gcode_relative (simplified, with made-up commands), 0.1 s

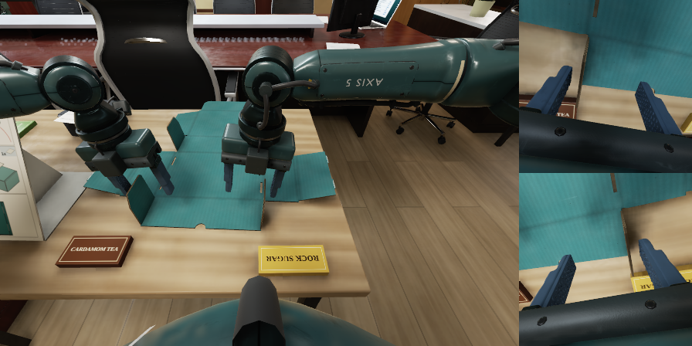R 401 15 81, 0 13 -99, -5 -99 -13, 75. L 407 219 69, -1 -14 -99, -5 -99 14, 75. Base. Head 0 44. Camera 111 0 397, 72 0 -69, 0 -100 0

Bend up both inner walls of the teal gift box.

T1 G91 G1 X-0.4 Y0.9 Z-12.0
T2 G91 G1 X0.7 Y-1.6 Z-7.5
